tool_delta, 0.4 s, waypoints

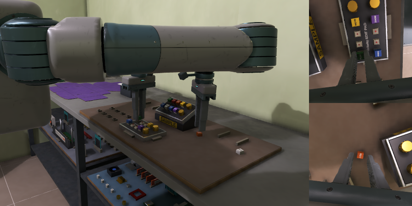R 181 341 891, 0 100 0, -17 0 99, 35. L -55 337 971, 0 100 0, -79 0 -62, 18. Base. Camera 397, 1 28 96, 100 -3 0

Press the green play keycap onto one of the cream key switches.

R500500515500500500500 L500500513500500500491 B500500500
